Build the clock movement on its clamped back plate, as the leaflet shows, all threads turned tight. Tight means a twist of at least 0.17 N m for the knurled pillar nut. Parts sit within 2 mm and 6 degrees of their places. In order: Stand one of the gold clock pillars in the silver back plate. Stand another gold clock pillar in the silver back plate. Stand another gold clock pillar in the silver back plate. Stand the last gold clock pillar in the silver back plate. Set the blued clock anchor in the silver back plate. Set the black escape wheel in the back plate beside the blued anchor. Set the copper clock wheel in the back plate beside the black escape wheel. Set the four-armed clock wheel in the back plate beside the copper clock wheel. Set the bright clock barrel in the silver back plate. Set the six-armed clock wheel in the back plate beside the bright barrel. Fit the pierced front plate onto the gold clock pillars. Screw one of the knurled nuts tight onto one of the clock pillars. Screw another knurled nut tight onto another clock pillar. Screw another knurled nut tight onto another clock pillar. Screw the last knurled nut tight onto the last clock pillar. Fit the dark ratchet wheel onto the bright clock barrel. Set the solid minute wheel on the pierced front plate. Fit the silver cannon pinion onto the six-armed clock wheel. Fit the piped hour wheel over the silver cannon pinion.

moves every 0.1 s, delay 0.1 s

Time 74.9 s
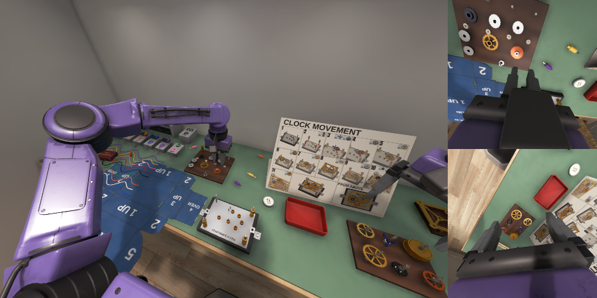C540 R587570285500600500454500589094e626539214 L495613365501600499594499467021e429542316 E520540

L459510567e512525514
L463511562e518525514
L469510552e520524513
L475509543
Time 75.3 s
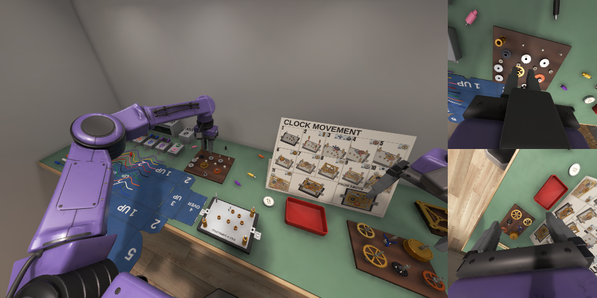C540 R587570285500600500454500589094e626539214 L482616385500600499594499467021e432551321 E520540

L483507531
L489506520
L495503511
hold
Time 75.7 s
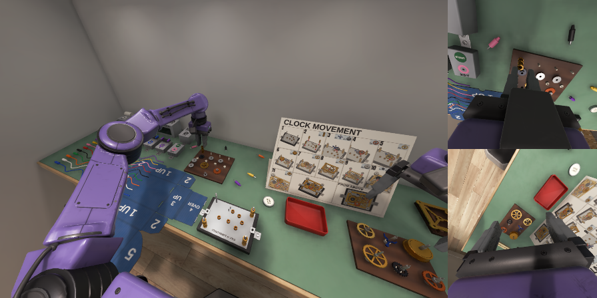C540 R587570285500600500454500589094e626539214 L473619400500600499594499467021e438558324 E520540

hold
hold
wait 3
L500501500
L500502500
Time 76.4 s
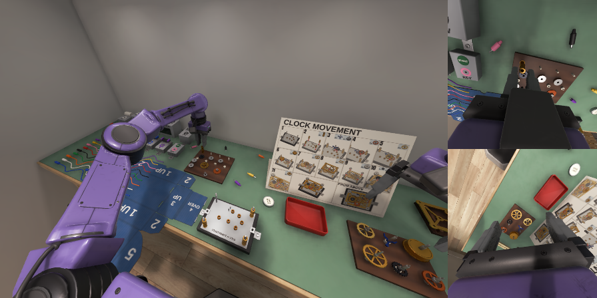C540 R587570285500600500454500589094e626539214 L473619401500600500594500467021e439558325 E520540

L500505500
L500507500
L501510500
L501511500
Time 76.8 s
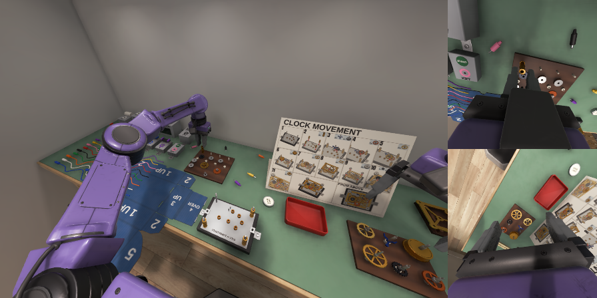C540 R587570285500600500454500589094e626539214 L473620401500600500594500467021e439559325 E520540

L501512500
L500511500
L500509500
L500506500
